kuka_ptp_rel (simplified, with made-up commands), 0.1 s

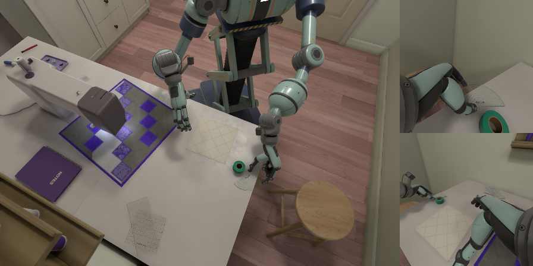R joints 3 28 34 133 49 -99 34, 428 -381 116, 18 43 -88, 93 -38 1, 96, tips 15 -37 106, 21 129 107, 4 130 108, -12 130 105. L joints 67 -13 -81 42 20 -47 119, 715 -193 11, 30 -60 -74, -88 -48 4, 33, tips 17 -13 124, 15 -77 125, 6 -44 65, -10 -41 58. Torso joints 303. Camera 867 -471 794, -45 12 -89, 26 96 0

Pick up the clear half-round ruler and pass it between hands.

L: PTP_REL {A1 -0.45, A2 0.62, A3 -0.01, A4 2.04, A5 -1.44, A6 -2.37, A7 2.44}
L: GRIP(18.1)
